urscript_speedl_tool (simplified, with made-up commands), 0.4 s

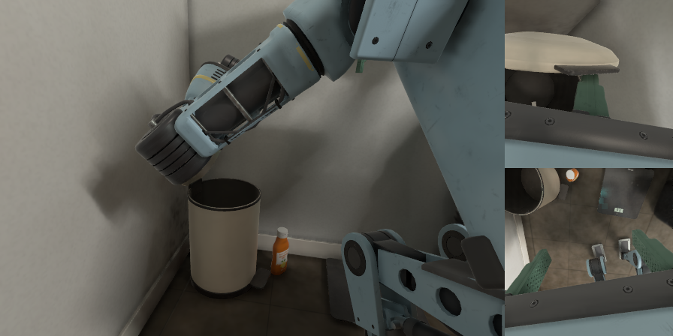R 228 -26 755, 0 100 0, 98 0 19, 110. L -96 151 837, -25 71 66, 61 -42 68, 0. Camera 729, 2 34 94, 100 -5 0

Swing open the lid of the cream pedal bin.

right: speedl(in_tool([0.000, 0.000, 0.000, 0.00, 0.00, 0.00]), a=5)
right: rq_move(0)
left: speedl(in_tool([0.147, -0.029, 0.052, 0.01, 0.07, 0.05]), a=5)
left: rq_move(254)
